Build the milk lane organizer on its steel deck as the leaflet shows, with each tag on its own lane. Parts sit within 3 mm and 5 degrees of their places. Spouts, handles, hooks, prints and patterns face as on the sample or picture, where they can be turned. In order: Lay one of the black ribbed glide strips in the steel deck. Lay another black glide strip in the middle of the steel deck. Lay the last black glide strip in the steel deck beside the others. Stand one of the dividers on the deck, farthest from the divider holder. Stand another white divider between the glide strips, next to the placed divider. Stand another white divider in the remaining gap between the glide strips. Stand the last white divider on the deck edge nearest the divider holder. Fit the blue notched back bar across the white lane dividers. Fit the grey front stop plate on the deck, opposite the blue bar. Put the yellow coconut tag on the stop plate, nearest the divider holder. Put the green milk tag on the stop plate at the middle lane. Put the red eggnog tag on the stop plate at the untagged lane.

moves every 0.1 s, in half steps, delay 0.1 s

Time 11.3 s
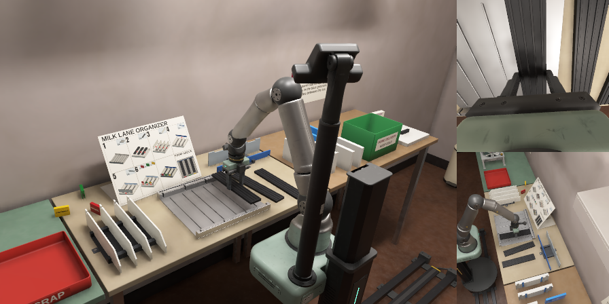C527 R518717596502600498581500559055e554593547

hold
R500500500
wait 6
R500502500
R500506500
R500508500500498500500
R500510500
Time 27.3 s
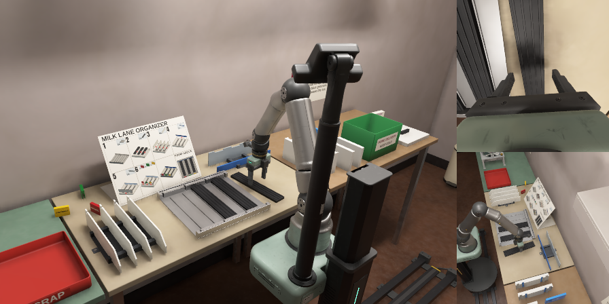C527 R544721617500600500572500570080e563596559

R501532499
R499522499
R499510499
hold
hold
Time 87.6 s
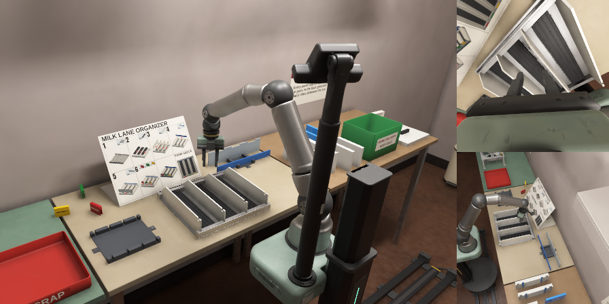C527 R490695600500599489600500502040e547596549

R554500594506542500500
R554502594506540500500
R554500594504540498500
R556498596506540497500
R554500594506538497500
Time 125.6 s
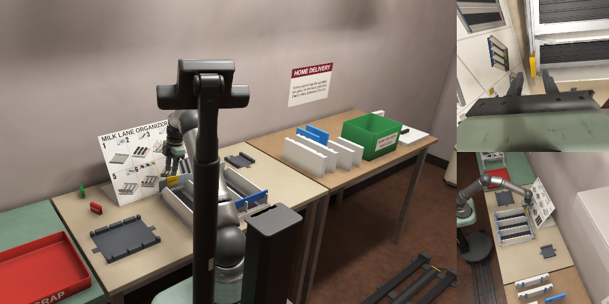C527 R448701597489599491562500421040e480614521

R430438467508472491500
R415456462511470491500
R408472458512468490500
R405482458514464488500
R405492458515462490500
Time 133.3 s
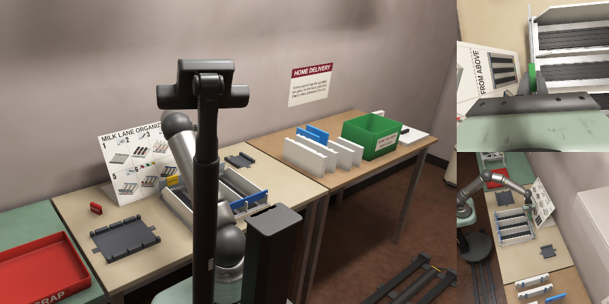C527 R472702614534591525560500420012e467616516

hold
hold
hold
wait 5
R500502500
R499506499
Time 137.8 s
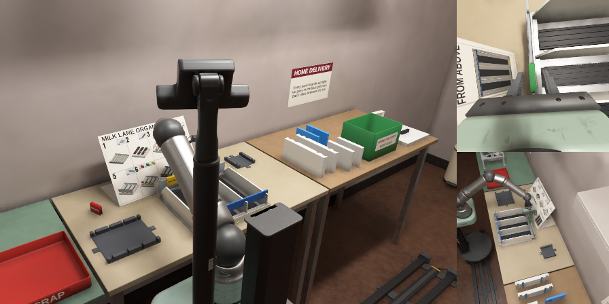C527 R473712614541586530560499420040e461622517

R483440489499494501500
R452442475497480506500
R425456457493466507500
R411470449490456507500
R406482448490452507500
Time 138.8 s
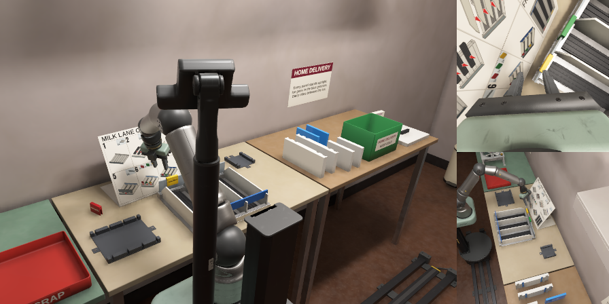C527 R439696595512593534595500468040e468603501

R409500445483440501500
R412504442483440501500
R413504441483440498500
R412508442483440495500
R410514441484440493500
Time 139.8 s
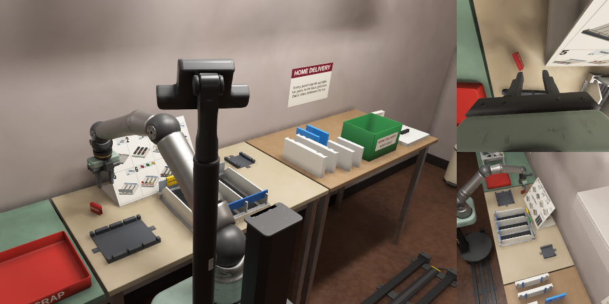C527 R390701563496600504570500571040e457615507

R470548480496478496500
R487536491497488497500
R497520497499494499500
R500508500
hold
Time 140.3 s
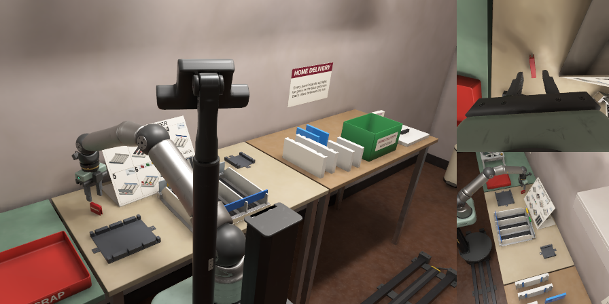C527 R380712557500600500552500586040e450624509

hold
R500510500501500501500
R500520500
R501534499
R500546500
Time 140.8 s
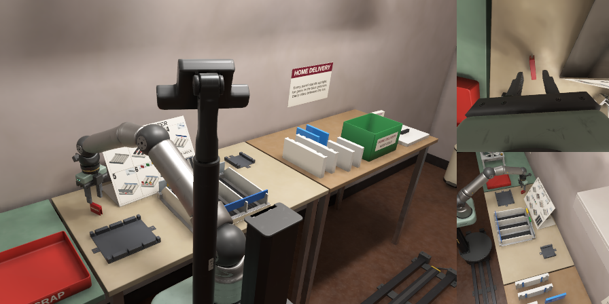C527 R380714557500600500551500586040e450624509

R500544500
R500534500
R501524501
R500516500
R500506500
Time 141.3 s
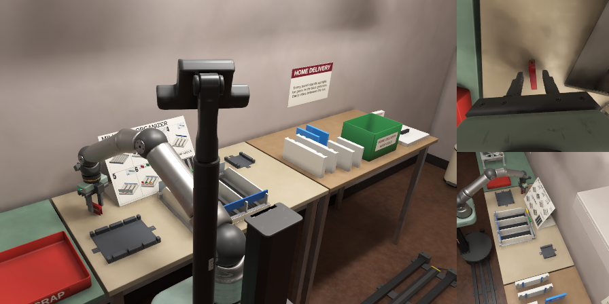C527 R380725557500600500551500586040e448628511

hold
hold
R500500500500500500460
hold
hold
hold
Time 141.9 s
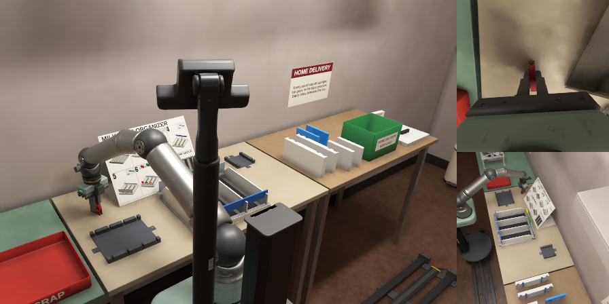C527 R380725557500600500551500586012e448628511

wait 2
R500494500
R500484500
R503466503500498500500
R507446504500494500500
R517428511499490499500
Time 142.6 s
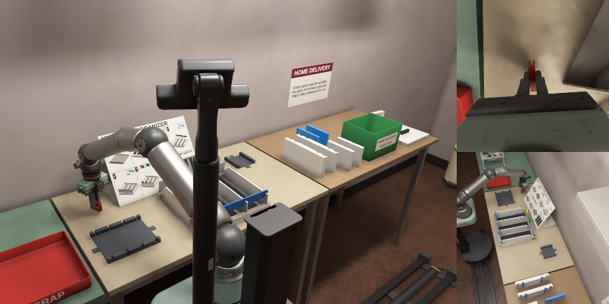C527 R380720557500600500550500586012e449627510

R535418521499486499500
R551420534499482499500
R565430542499480499500
R574444547499478499500
R581456551500478497500
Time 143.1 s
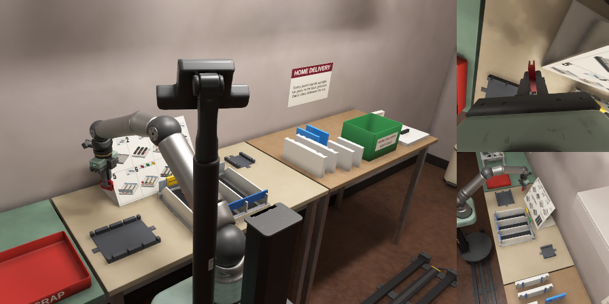C527 R391701564500600500538500593012e459617510

R585466555500476497500
R587476556500474497500
R588480558500474497500
R588486558500474497500
R588490558500472497500
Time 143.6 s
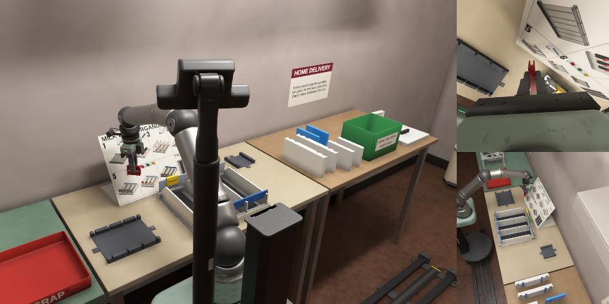C527 R417692581503600500513500599012e472611514

R590494556500472497500
R590496556500472497500e549504527
R590498559500472497500
R590500559500472497500
R588502558500472497500
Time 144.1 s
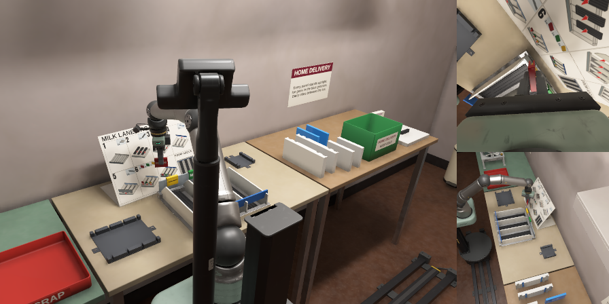C527 R442690597505600500486500599012e485612521

R588504558501472499500
R590506559501474499500
R590506559501474499500
R588510558501476499500
R588514558503478497500
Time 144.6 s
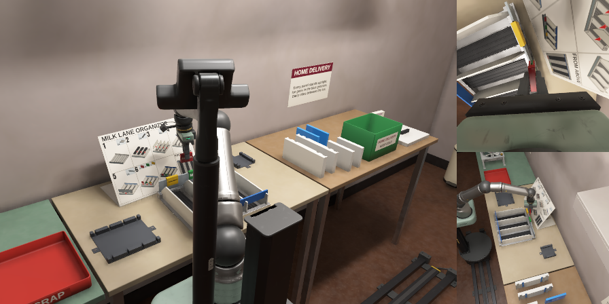C527 R467692613506600502461500592012e496617528

R588518558503478497500
R584522554501480499500
R577528550501484499500
R561534540501486499500
R541536527501490499500
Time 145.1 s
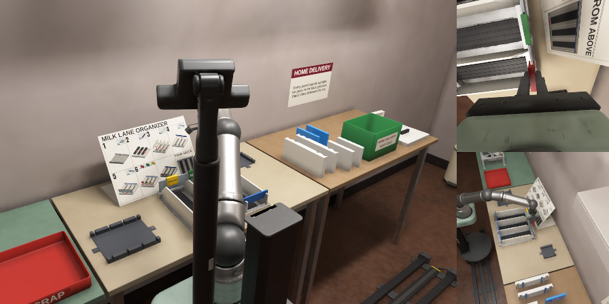C527 R490698627507600505444500583012e505627536

R525532515501494499500
R510522507
R503514503500498500500
hold
hold
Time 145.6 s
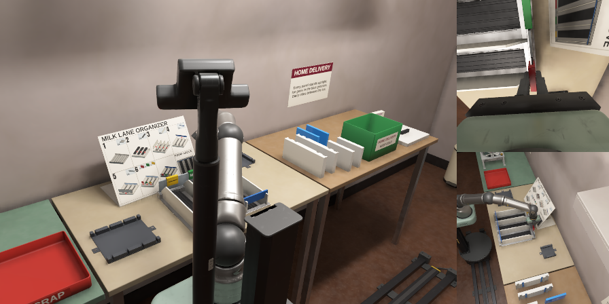C527 R494704630507600505441500580012e508633539

hold
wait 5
R500502500
R499506501499500501500
R499508501
R500510500
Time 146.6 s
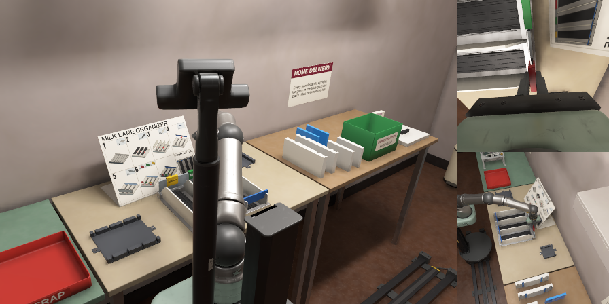C527 R494705630507600505441500580012e508633540

R499510499
R500510500
R500510500
R500512500
R500512500
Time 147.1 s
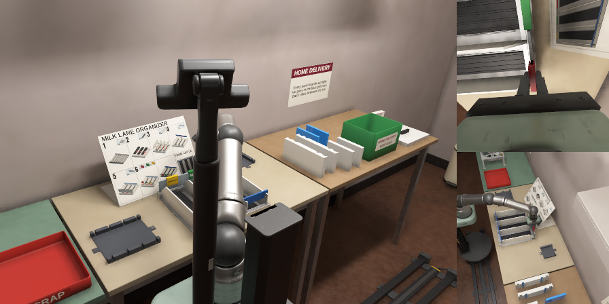C527 R494708630507600505441500580012e508634540

R500510500
R500510500
R500510500
R499508499
R497506497
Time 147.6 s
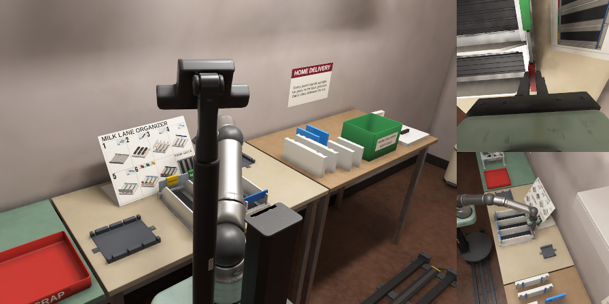C527 R494711630507600505441500580012e508635540

R496506496
R497506497497500503500
R500506500496500507500
R501506501496500507500
R500504500495500506500
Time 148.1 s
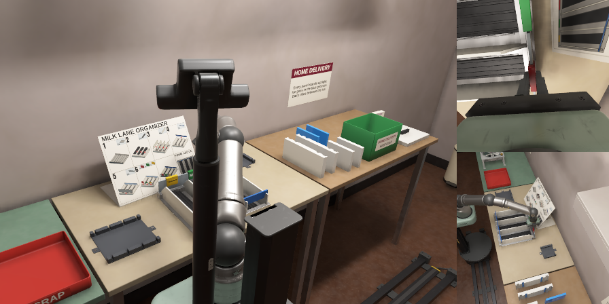C527 R494713630504600503441500580012e509636541

R500504500495500506500
R500506500495500506500
R501504501
hold
hold
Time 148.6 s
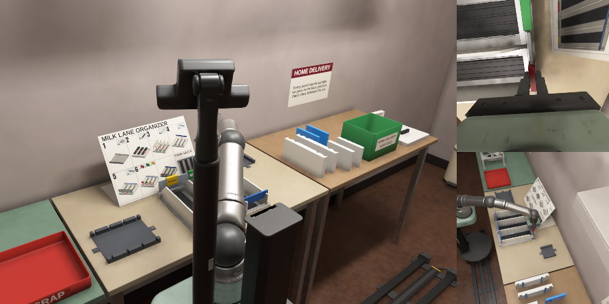C527 R493713630499600499441500580012e510640543

R500504500500500500540
R500504500500500500540
R500504500500500500538
hold
R500498500
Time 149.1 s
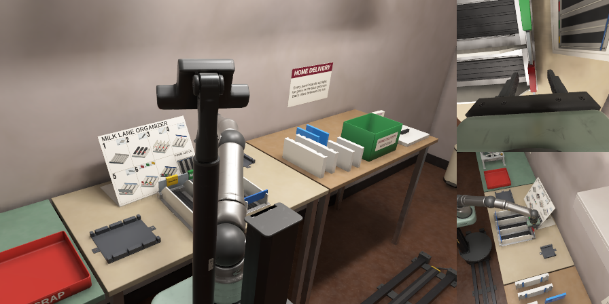C527 R493714630500600499441500580060e510640543

R500490500
R500480500
R500458500
R503438497
R511422485
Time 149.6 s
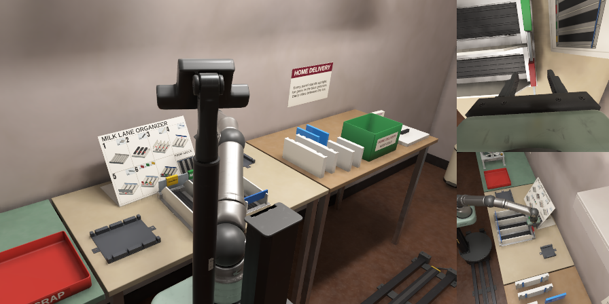C527 R494707630500600499441500580060e510638542

R520416475
R523426470
R522444471
R516464480
R509478487
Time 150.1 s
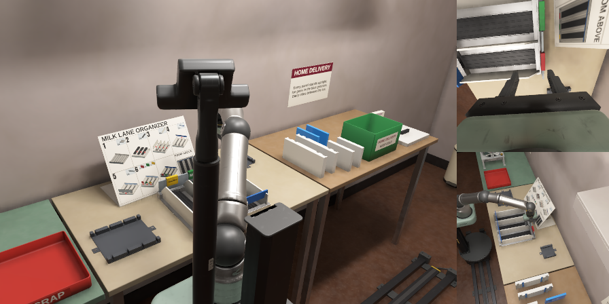C527 R499688623500600500440500580060e513625535

R505492494
hold
hold
hold
hold
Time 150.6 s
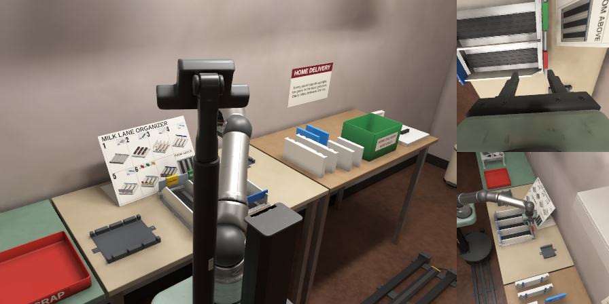C527 R500687622500600499441500580060e514623533

hold
hold
hold
hold
hold
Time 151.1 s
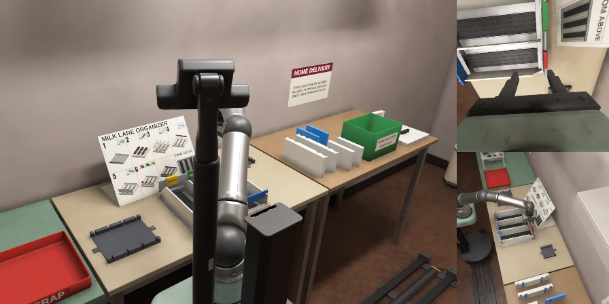C527 R500687622500600499441500580060e514623533

done
